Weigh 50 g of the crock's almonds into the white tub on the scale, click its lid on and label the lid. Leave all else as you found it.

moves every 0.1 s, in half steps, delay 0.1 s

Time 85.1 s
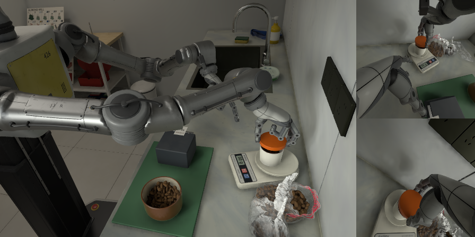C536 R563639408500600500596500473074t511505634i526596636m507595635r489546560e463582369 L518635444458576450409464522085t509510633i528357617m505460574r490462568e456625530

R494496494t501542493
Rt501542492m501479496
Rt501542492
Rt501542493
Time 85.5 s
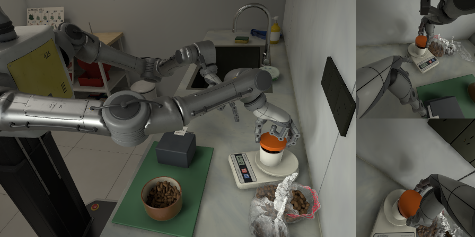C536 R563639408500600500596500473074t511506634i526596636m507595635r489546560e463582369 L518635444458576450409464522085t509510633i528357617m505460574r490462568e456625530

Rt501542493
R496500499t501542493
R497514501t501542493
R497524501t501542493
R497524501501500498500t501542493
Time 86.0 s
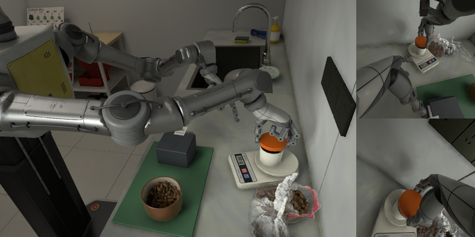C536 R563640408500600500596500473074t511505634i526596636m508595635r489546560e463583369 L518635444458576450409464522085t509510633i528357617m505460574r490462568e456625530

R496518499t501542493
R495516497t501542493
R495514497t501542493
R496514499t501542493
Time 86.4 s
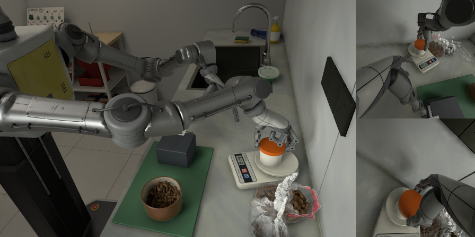C536 R563645408500600500596500473074t511505634i526596636m508595635r489546560e462585370 L518635444458576450409464522085t509510633i528357617m505460574r490462568e456625530

R496516499t501542493
R496522499t501542493
R497526498t501542493
Rt503542493m499480497
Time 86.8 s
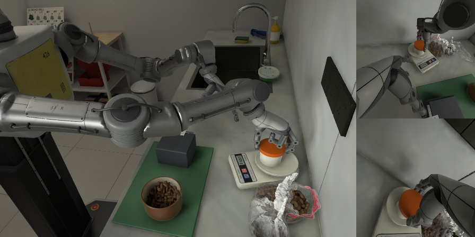C536 R563646408501600500596499473074t511506634i526596636m508595635r489546560e462586371 L517635444458576450409465522085t509510633i528357617m505460574r490462568e456625530

R497524498t503542493
Rt503542493i498479499
Rt503543493
Rt503543493
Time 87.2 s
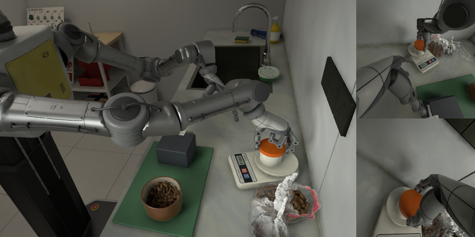C536 R563646408501600500596499473074t511505634i526596635m507595635r489546560e462586372 L517635444458576450409465522085t509510633i528357617m505460574r490462568e456625530

Rt503543493
R495522497t503543493
R495510497t503543493
R495500497t503542493
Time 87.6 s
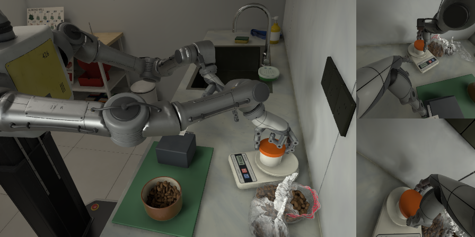C536 R563646408501600500596499473074t511506634i526596635m507595635r489546560e462586372 L518635444458576450409465522085t509510633i528357617m505460574r490462568e456625530

R497490498t503542493
R494482498t503543493
R494482498t503542493
Rt503542493
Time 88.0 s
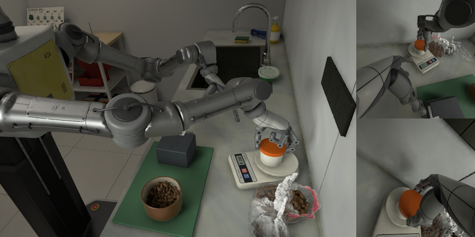C536 R564645408500600500596500473074t511506634i527596636m507595635r489546560e462585370 L518636444458576450409464522085t509510633i528357617m505460574r490462568e456625530

R494494498t503542493
Rt503542493
Rt503542493
Rt503542493
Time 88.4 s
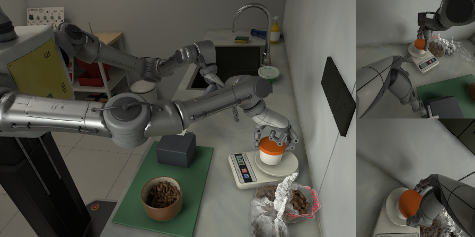C536 R563644408500600500596500473074t511506634i527596636m507595635r489546560e462584370 L518635444458576450409464522085t509510633i528357617m505460574r490462568e456625530

Rt503542493
Rt503542493
R497500498t503542493
R497506498t503542493
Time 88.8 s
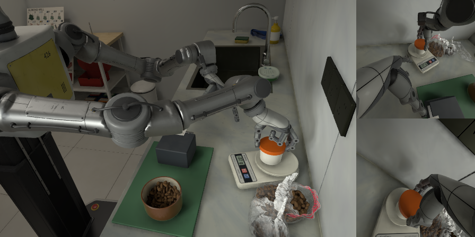C536 R563644408500600500596500473074t511506634i527596636m507595635r489546560e462584370 L518635444458576450409464522085t509510633i528357617m505460574r490462568e456625530

R496510499t503542493
R494508498t503542493
R494502498t503542493
R495500497t503542493
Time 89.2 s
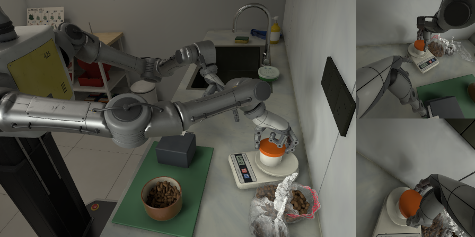C536 R563646408500600500596500473074t511506634i526596636m507595635r489546560e462585371 L518635444458576450409464522085t509510633i528357617m505460574r490462568e456625530

Rt503542493
Rt503542493
Rt503542493
Rt502535496i498483500m500483498
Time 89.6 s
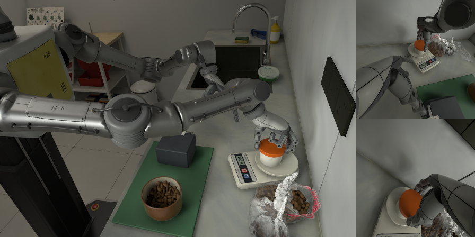C536 R563646408500600500596500473074t511506634i527596636m507595635r489546560e462585370 L518635444458576450409464522085t509510633i528357617m505460574r490462568e456625530

Rt501513500i499494500m500494499
Rt500499500i500501500m500500501
Rm500501500
Ri500501500
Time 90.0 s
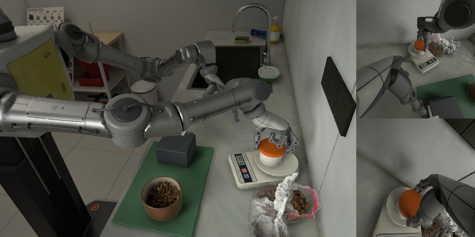C536 R563646408500600500596500473076t511504634i527597635m507596635r489546560e462585370 L518635444458576450409464522085t509510633i528357617m505460574r490462568e456625530

Rt500501500i500501500m500501500
Rt500499500i500502500m500502500
Rt499494500i500506500m500506500r500499503
Rt499491500i499509500m500509500r500499506
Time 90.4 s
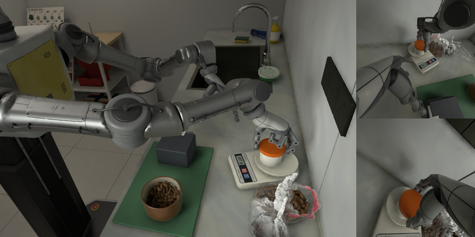C536 R563646408500600500596500473080t511503634i527599635m507598635r489546560e462585371 L518635444458576450409464522085t509510633i528357617m505460574r490462568e456625530

Rt499491500i499511500m500510500r500499506
Ri499505500m500507500r500499506
Ri500502500r500499505
Ri500499500r500499504
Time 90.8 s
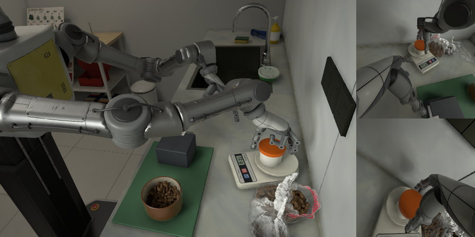C536 R563646408500600500596500473101t509492633i526611635m507609635r489545567e462585371 L518635444458576450409464522085t509510633i528357617m505460574r490462568e456625530

hold
R496496499
R496480499t500501500r500500501
R495460497
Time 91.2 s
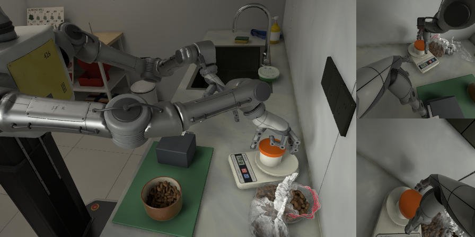C536 R563646408500600500596500473102t509492633i526609635m507610635r489544571e462585371 L518635444458576450409464522085t509510633i528357617m505460574r490462568e456625530

R495436497
R492420495 L498498496
R478418483504504498500 L497506483
R459430468507510497500 L497516465
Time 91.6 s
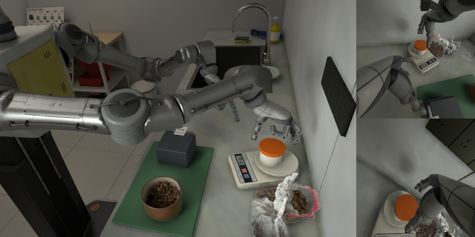C536 R563634408500600500596500473101t509493634i526609635m507610635r489544571e463579367 L518635444458576450409464522085t509510633i528357617m505460574r490462568e456625530

R436448444509516494500 L496526440
R414468427513522492500 L495536420
R402482419515526491500 L496542411
R399488417517526492500e446522386 L496542409
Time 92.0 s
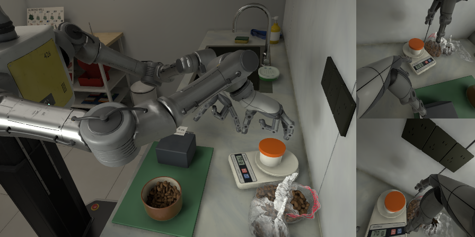C536 R551623398507600506592496462101t509493634i526610635m507610635r489544571e458578344 L518641432458576451409464522085t509510633i528357617m505460574r490462568e457628522

R400490420515526491500e437524392 L496542416
R399492421515526491500e433518401 L496540423
R400492422515526491500e427514407 L497534443
R400492422514526493500e423514413 L498528463
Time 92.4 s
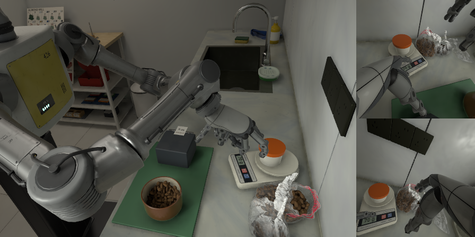C536 R530620381518597516583494444101t509493634i526610635m507610635r489544571e444581319 L518651414457576451410464522085t509510633i528357617m505460574r490462568e458632508

R400492422514526493500e419508420 L500526481
R400492422515528491500 L501526491
R400490422515528491500 L502524494
R399492424515526491500 L501524496
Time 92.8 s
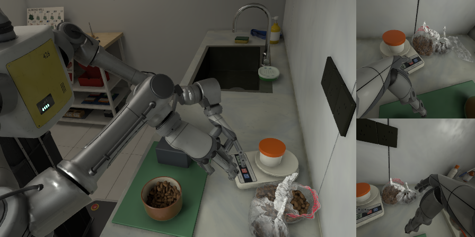C536 R509618364530593522569495428101t509493634i526610635m507610635r489544571e426583301 L518657408458576451409464522085t509510633i528357617m505460574r490462568e458633503

R407494430514524493500 L499514497
R418494439512522493500 L499502502i500501502
R440494456508516496500 L498488506i498505505
R461496472507510497500 L496472509
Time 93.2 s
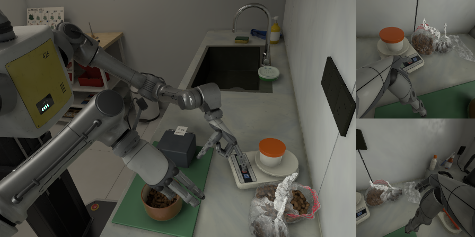C536 R490617349541588525555498417101t509493634i526610635m507610635r489544571e404579288 L518660407458576451409465522085t509510633i528357617m505460574r490462568e457634502

R480498487503506499500 L495460516i498502502
R491498496 L490452522i500497498
R497498501 L484446532i501496496
L478444545i501496497
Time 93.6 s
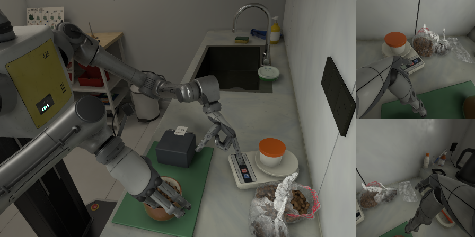C536 R485616345543586525551500414101t509493634i526610635m507610635r489544571e398577285 L517652410459576450409465522084t509510633i526361620m505460574r490462568e458633505

L476446551
L476450551
L481460540
L487472527
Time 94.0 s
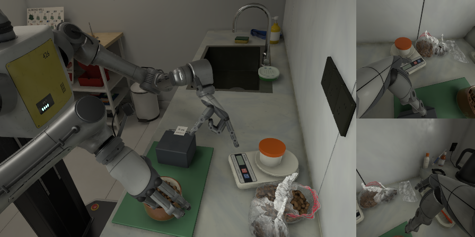C536 R485616345543587525551500414101t509493633i526610635m507610635r489544571e397577285 L513641419459576450409465521086t509510633i527357617m505460574r490462568e458631514

L493484514
hold
hold
hold
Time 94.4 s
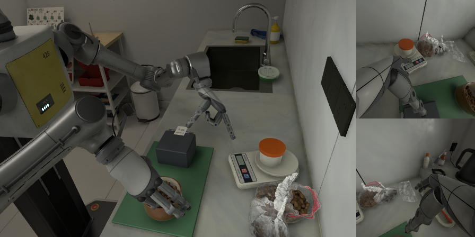C536 R485616345543587525551500414101t509493634i526610635m507610635r489544571e397577285 L511638423458576451409465522085t509510633i527357617m505460574r490462568e458630516

hold
hold
R498498506
R500498507
hold
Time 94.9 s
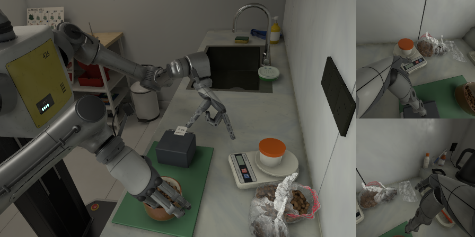C536 R485616345543587525551500414101t509493633i526610635m507610635r489544571e398577285 L511638423458576451409464522085t509510633i527357617m505460574r490462568e458630516

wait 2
Li500501501
Li497508506m501499501
Li493519512m501496503r500498501
Li491525514m501496503r500496502
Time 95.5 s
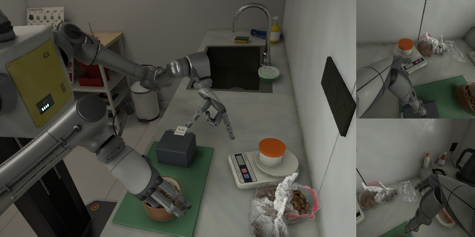C536 R485616345543587525551500414101t509493634i526610635m507610635r489544571e398577285 L511638423458576451409464522083t509510633i525362621m506460575r490462568e458630516

Li493522511m501496503r500495502
Lm500496503r500496502
Lm500497503
hold
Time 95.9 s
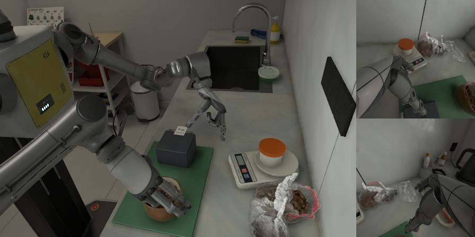C536 R485616345543587525551500414101t509493634i526610635m507610635r489544571e398577285 L511638423458576451409464522074t509510633i517387634m506454579r490457571e458630516

hold
L495496508499492504500t500497501i499508502
L491490518500484512500t501493501i499512502
L485486526498474521500t502490501i500514501
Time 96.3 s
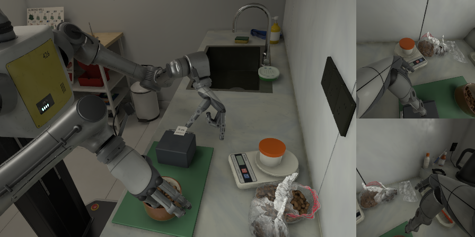C536 R485617345543587525551500414101t509493634i526610635m507610635r489544571e398577285 L510637424458575449409462518070t509509633i516392635m506453580r490457571e457630517

L481482533497466527500t502489500i500511500
L477480538497460529500t501491499i500509499
L475480541498458532500t502491500i500508500
L475482541497456534500t501491500i500509500e491502525
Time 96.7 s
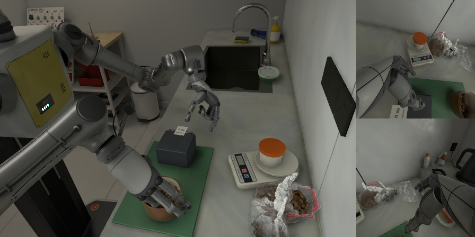C536 R485616345543587525551500414101t509493634i526610635m507610635r489544571e398577285 L507633430460566436417445496049t511495634i516407635m506453580r490457571e455632519

L475484541497456534500t502490500i500510500e498478554
L473488545497456534500t502490500i500511500e498468565
L470492545497456534500t502490500i500507500e490468566
L470500545496458536500t501492500i500505500e482484553
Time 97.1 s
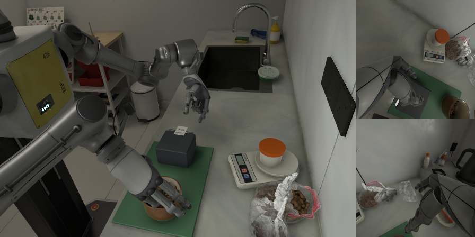C536 R485616345543587525551500414101t509493634i526610635m507610635r489544571e398577285 L502630438469555422438426473031t513484634i516419636m506453580r490457571e453630529

L470506545496458536500t501493500i500504500e477488550
L468514546497456534500t499500500i500507499e472490553
L468516546497456534500t501487497i502519495m500500497r500500498e466500545
L469518544496460531500t500499500i500501500m500499500r499500500
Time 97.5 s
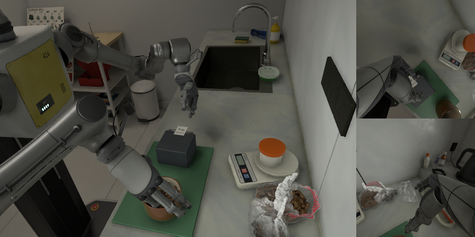C536 R485617345543587525551500414101t509493634i526610635m507610635r489544571e398577285 L496632447484546413470414459022t514477634i517426635m507453580r490457571e447627541

L473516537497466529500t500499500i500498501m500500501
L480512527497476522500i498490502r500500501
L488508518498484513500
L493504510500492507500i499497500
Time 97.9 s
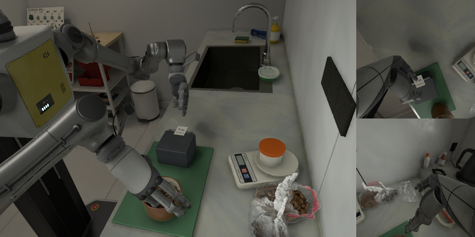C536 R485616346543587525551500414101t509493634i526610635m507610635r489544571e398577285 L492635454497542409496409458019t514474634i517426635m507453581r489457571e440630547

hold
hold
hold
L499518502
L499538502
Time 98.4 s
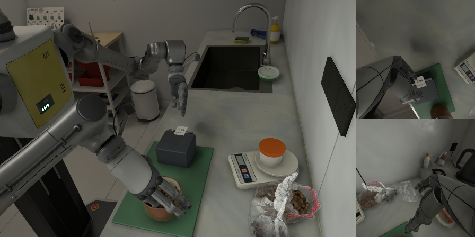C536 R485616345543587525551500414101t509493634i526610635m507610635r489544571e398577285 L491635455498542409499409458020t514475634i516424635m507453581r489456571e439630547

L498552503
L499558502
L496548492
L492532483
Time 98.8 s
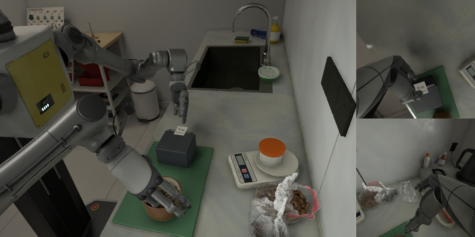C536 R485616346543587525551500414101t509493634i526610635m507610635r489544571e398577285 L492646455497542409499409458020t514475634i516424635m507453581r489456571e434634547

L491514477
L489504476
L493500486
hold
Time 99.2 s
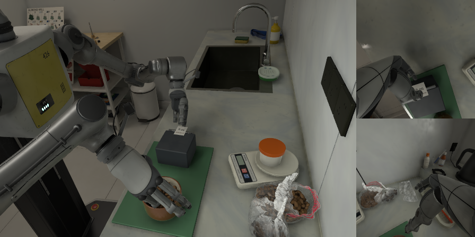C536 R485616345543587525551500414101t509493634i526610635m507610635r489544571e398577285 L490650450498542409499409458020t514475634i516424635m507453581r489456571e433637544

L497498501
hold
Lt500499500i500501500
Lt501496500i500504500
hold
Li500504500
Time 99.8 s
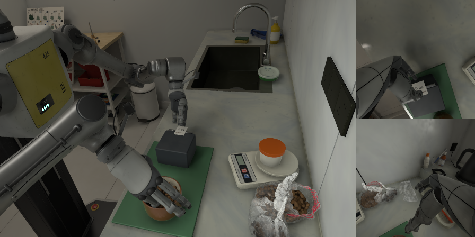C536 R485616345543587525551500414101t509493634i526610635m507610635r489544571e398577285 L490650450498542410499409458018t515473634i516425635m507453581r489456571e433637544

Lt500497500i500504500
Li500504500
Lt500498501i500505500
Lt500497500i500505500
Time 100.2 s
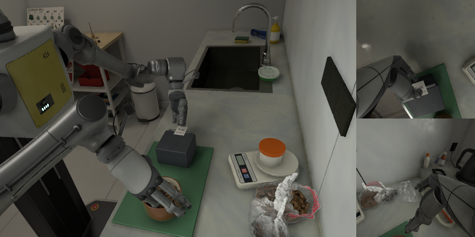C536 R485616345543587525551500414101t509493634i526610635m507610635r489544571e398577285 L490650450498542409499409458012t515469634i517430635m507453580r489456571e433637544

Lt500497500i500505500
Lt501495500i501505500
Li501505500
Lt501496500i501505500
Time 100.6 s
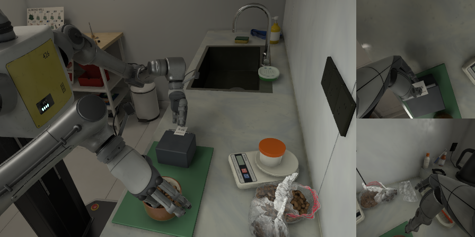C536 R485616345543587525551500414101t509493634i526610635m507610635r489544571e398577285 L490650450498542410499409458005t516466634i517436636m507453580r489456571e433637544

Lt500496500i500505500
Lt500496500i500505500
Lt500496500i500505500
Lt501496500
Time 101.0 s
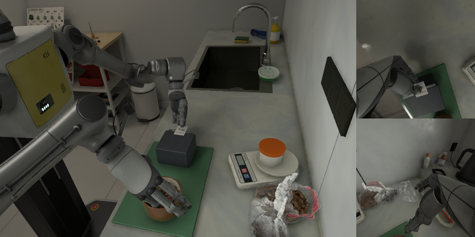C536 R485616345543587525551500414101t509493634i526610635m507610635r489544571e398577285 L490650450498542410499409458000t517461634i518442636m507453580r489456571e433637544

Lt501496500
Lt500499500i500502500
Lt500494498i501507498m500500498r500500499
Lt501489496i502513496m500500496r500500497
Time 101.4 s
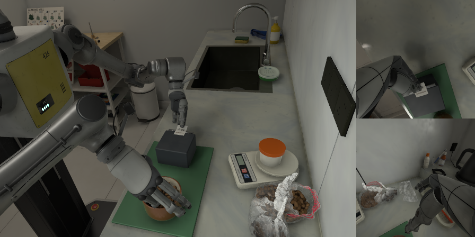C536 R485616345543587525551500414101t509493634i526610635m507610635r489544571e398577285 L490650450498542410499409458000t517459635i518445636m507453580r489456571e433637544

Lt501486494i502515494
L499498502t501487495i503514494m500500497r500500497
L499490504t502484495i503515494m500500497r500500497
L500482507t502484495m500500497r500500497
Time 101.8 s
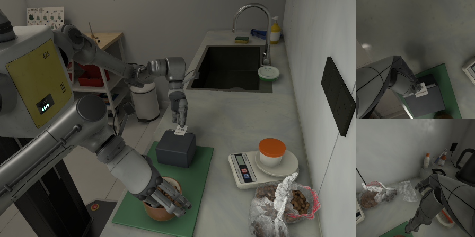C536 R485616345543587525551500414101t509493634i526610635m507610635r489544571e398577285 L490650450498542410499409458000t517458634i518447635m507453576r489456568e433637544

L501476510t501485495m500500497r500500497
L500470507t501486495i497515493m500500497r500499497
L499456504
L503442502498502499500t502485495m500500497r500499497
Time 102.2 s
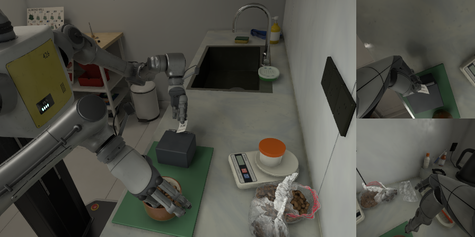C536 R485616346543587525551500414101t509493634i526610635m507610635r489544571e398577285 L490646451498543410499410457000t517457634i525448635m507453573r489456564e435635545

L518440495501504498500
L535446483503504495500t504485495i496514493m500499497r500499498
L562460467507508493500t504486495i495515493
L586474453508510491500t505486495i498516493m500499498r499498499
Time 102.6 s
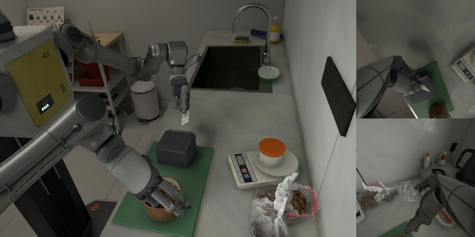C536 R485616346543587525551500414101t509493633i526610635m507610635r489544571e398577285 L494634450497543410497410457000t517456634i524447635m507453569r489455561e444629543

L598480445511510490500t505485494i502513494
L601484444512510489500t505484494i502514494
L603484446512512486500t505484494i502513495
L603484446512510486500t505484495
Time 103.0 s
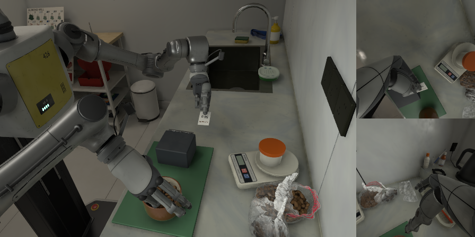C536 R485617345543587525551500414101t509493634i526610635m507610635r489544571e398577286 L515630439492551414487414451000t517458634i518447635m507452568r489453560e461619529

L601482444512510486500t505484494
L602484443512510486500t505484494
L604484444512510486500t505484494
L601484444512508486500t505484494
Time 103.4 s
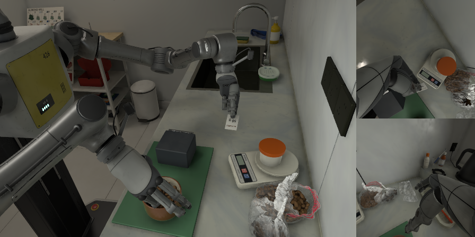C536 R485616345543587525551500414101t509493634i526610635m507610635r489544571e398577285 L537627426488558420475420446000t517458634i518447635m507452567r488453560e474606510

L597488447512508486500t505484494
L588496450510508488500t505484494
L563514462508504488500t505484494
L538532475505502492500t505484494
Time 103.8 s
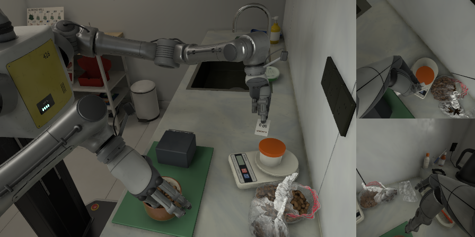C536 R485617345543587525551500414101t509493633i526610635m507610635r489544571e398577285 L559625414486565425465426442000t517458634i518447635m507452567r488453560e481589485

L517540489t505483494i502512495
L502534497501498496500t505483494
L496522502t505483494
Lt506483494
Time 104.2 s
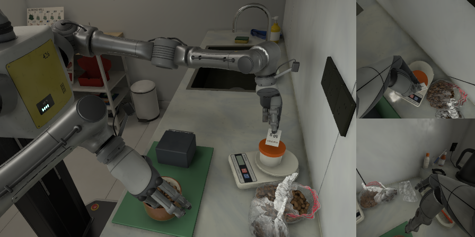C536 R485617345543587525551500414101t509493634i526610635m507610635r489544571e398577285 L564633410487567427462429441000t517458634i518448635m507452567r488453560e480586474

Lt505484494
Lt505484494
Lt505484494
Lt505484495
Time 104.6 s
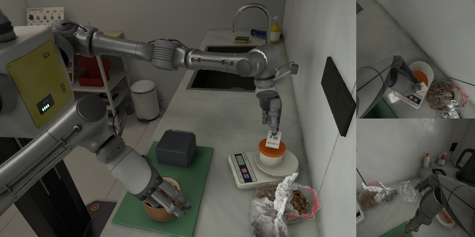C536 R485616345543587525551500414101t509493634i526610635m507610635r489544571e398577285 L564634410488567427461429441000t517457634i518446635m507452567r488453560e480587474

L494498506t505484495
Lt505484494
Lt505484494
L493498503t505485494
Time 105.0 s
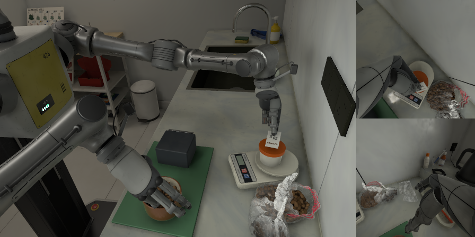C536 R485616345543587525551500414101t509493634i526610635m507610635r489544571e398577285 L564634411488567427461429441000t517457634i518446635m507452567r488453560e480588475

Lt505485494
Lt505485494
L498500503506500499500t505485494
L498506503512502496500t505485495
